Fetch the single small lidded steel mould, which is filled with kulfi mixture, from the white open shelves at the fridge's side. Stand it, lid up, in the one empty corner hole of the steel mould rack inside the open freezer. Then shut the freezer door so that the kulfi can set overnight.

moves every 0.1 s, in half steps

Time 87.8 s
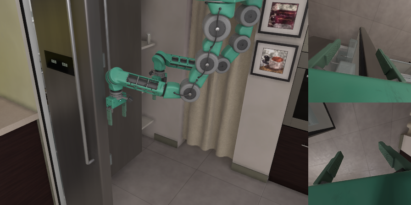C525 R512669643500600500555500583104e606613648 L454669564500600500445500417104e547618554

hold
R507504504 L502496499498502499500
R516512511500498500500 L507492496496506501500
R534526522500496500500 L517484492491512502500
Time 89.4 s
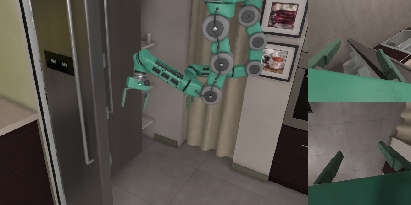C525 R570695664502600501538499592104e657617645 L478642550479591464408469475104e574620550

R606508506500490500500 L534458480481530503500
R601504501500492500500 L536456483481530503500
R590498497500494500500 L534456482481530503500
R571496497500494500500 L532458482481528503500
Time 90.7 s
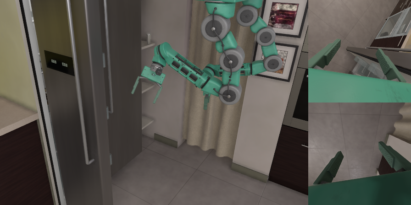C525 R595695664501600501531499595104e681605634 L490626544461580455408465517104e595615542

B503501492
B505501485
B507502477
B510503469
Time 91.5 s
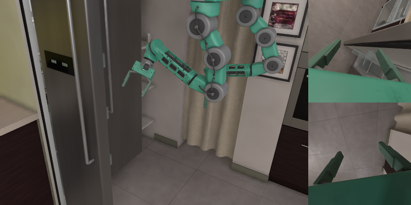C525 R599695668501600500547499588104e677605624 L474627568454580462412465533104e576615548

R498500500 B520505438
B522505432
B524505428
B525505426
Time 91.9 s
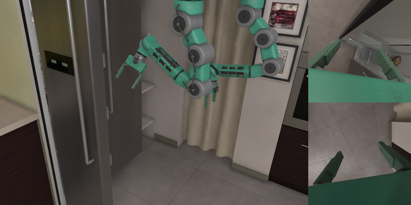C525 R603695671501600500564499577104e671605612 L460627599447580472421465550104e557615558

B526505423
B526505421
B527506418
B527506419
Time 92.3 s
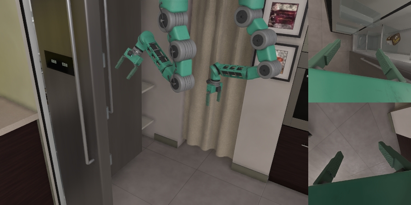C525 R609694674501600500581499559104e661605600 L454626639442580486435465568104e537615576

B528506418
B527505419
B527505419
B526505422
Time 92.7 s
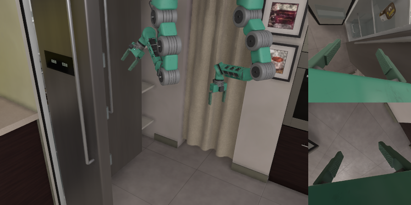C525 R616695675501600499593499537104e648605591 L457626680440580501455465582104e522615598

B525506425
B524506427
B523505432
B521504437
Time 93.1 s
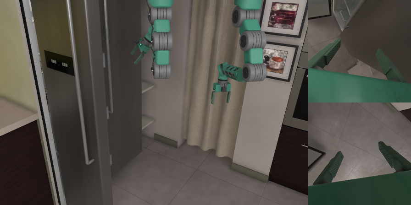C525 R622695675501600499599499515104e635605585 L468626715442580514474465590104e514615621

B519504443
B517504448
B515504454
B513503461
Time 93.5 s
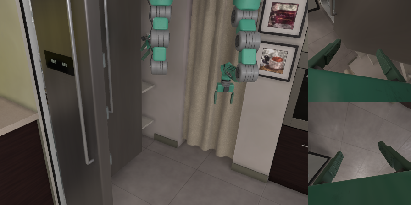C525 R627695674501600499600499499104e625605583 L481626739445580524489465593104e511615638

B510503469
B508502476
B506501483
B503501491
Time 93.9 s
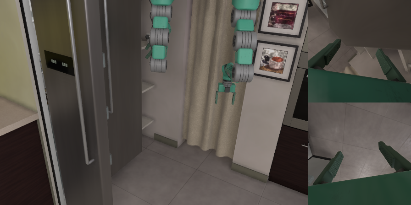C525 R629695673501600499600499491104e620605583 L489626749447580528496465594104e510615646

hold
hold
hold
hold
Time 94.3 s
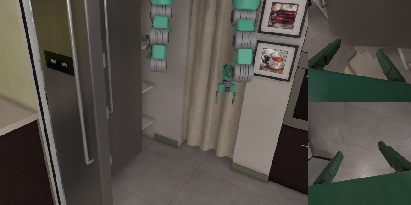C525 R629695673501600499600499491104e619605583 L489627749447580528496465594104e510615647

hold
L501496514501504503500
L503492533499510506500
L505486559499518511500e505506546
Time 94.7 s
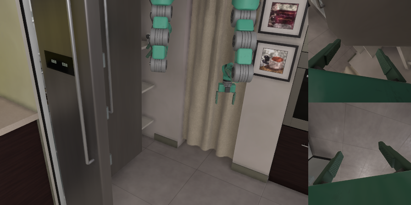C525 R629695673501600499600499491104e619605583 L489626753447579530500465594104e511616649

L507480581499524515500e508508558
L510476596500530518500
L512474606499532520500
L512472606499532520500
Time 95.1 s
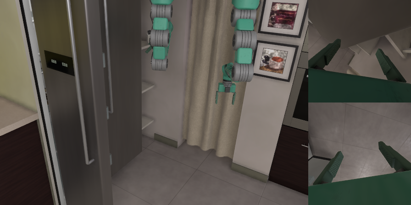C525 R629695673501600499600499491104e620604583 L491621772444573540523468592104e513618664

L512472606499534520500
L514474607499534520500
L513474607499534520500
L514472610499534520500
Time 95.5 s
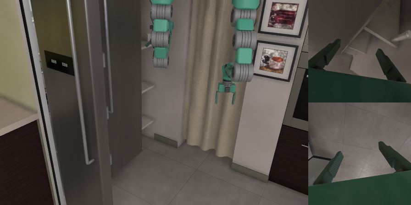C525 R629695673501600499600499491104e619604583 L494616795445566552549475583104e515618679

L513472609501534519500
L513474607501534519500
L514474607499534520500
L515474608499534520500
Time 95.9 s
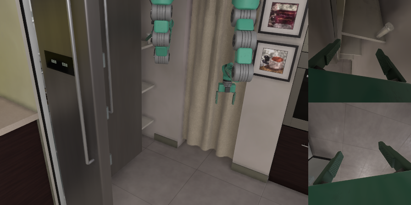C525 R629695673501600499600499491104e619604583 L497610818450559564571485569104e517615694

L515474608499534520500
L514478598499534520500
L511480590501532519492
L501486591501526514500
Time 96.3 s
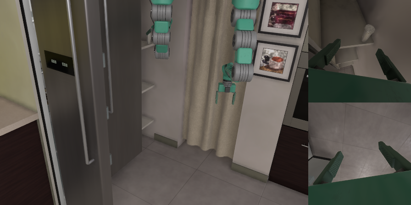C525 R629695673501600499600499491104e619604583 L500605839459553574586497550104e517611706

L488490595503516511479
L473494594506506506500
L467502584507502504474
L470506561
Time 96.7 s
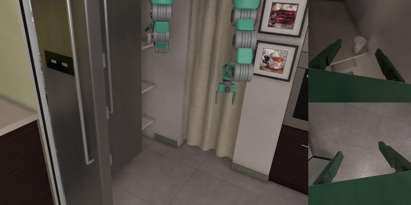C525 R629695673501600499600499491104e619604583 L495603859461548578590500544095e516604719

L478506541
L489502521503500499500
L494502506
hold
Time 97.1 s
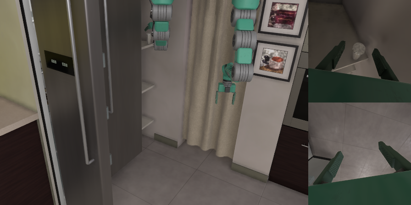C525 R629695673501600499600499491104e619604583 L492604864461547579590500544078e515601723

hold
L497508510500500500496
L496518520500500500489
L494528528
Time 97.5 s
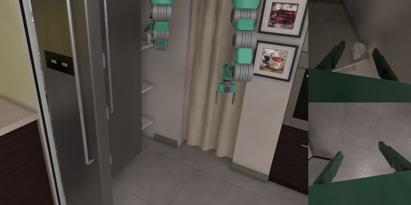C525 R629695673501600499600499491104e619604583 L492606866461547579590500544078e515600725

L492530532502500501487
L492532528
L494528520500502500488
L495526513
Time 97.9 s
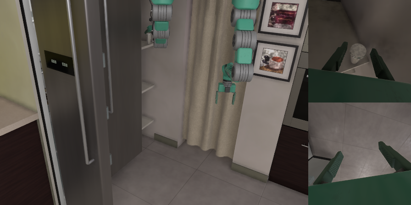C525 R629695673501600499600499491104e619604583 L490613872461547579590500544065e514598728

L495520509500500500500
L497514505
hold
hold
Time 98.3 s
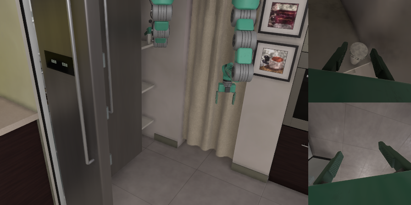C525 R629695673501600499600499491104e619604583 L489615873461547579590500544064e514597729

hold
L500500500500500500460
L500500500500500500460
L500500500500500500460
hold
L500498500500500500460
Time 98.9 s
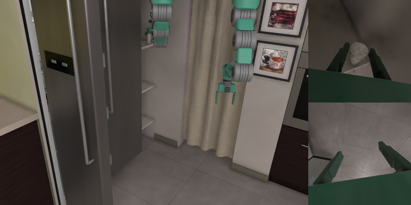C525 R629695673501600499600499491104e619604583 L489615873461547579590500544051e514597729

L500498500500500500460
L500500500500500500460
L500500500500500500490
L500500500500500500490
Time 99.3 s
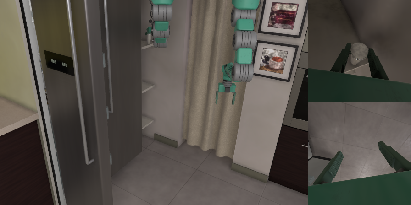C525 R629695673501600499600499491104e619604583 L489615873461547579590500544047e514597729

L500500500500500500490
hold
hold
hold
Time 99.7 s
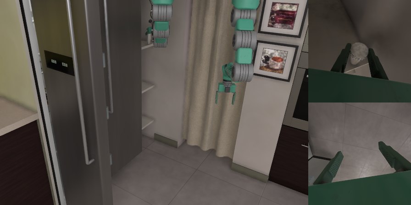C525 R629695673501600499600499491104e619604583 L489615873461547579590500544046e514597729

hold
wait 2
L503486495
L506470489
L510460481
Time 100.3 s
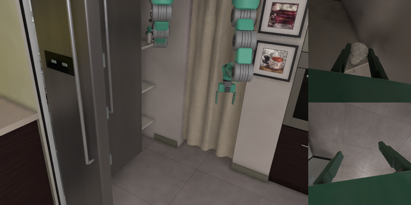C525 R629695673501600499600499491104e619604583 L490612872461547579590500544046e514597728

L517462468500498500500
L525472448500496500500
L536480428500492500500
L541484413500490500500
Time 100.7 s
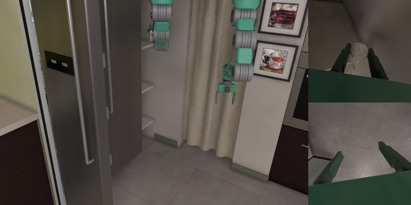C525 R629695673501600499600499491104e620604583 L495606862459547578589500546046e516603721

L546482404500490500500
L543482398500490500500
L537484395499490502500
L527488394499490502500
